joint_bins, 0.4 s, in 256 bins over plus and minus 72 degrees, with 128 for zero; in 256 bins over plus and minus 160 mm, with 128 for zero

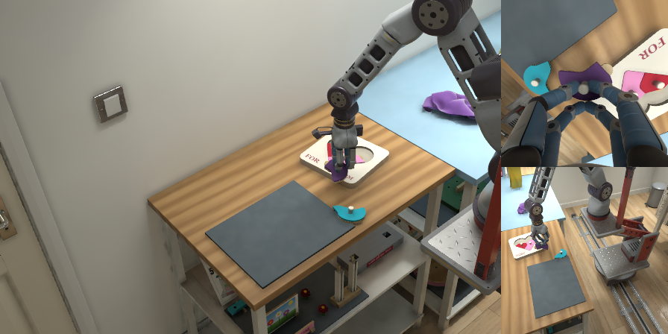R joints -18 29 119 1 32 50, 713 150 924, 0 1 -100, 85 -53 0, 9, tips 18 -13 146, 18 12 146, -18 6 146, -18 -5 145. Torso joints 443. Base. Camera -296 1159 2113, 64 -43 -64, -61 -79 -8

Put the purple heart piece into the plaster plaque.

148 130 123 128 130 88 0 128 128 128 128 128 128 128 128 128 128 128 128 128 128 128 128
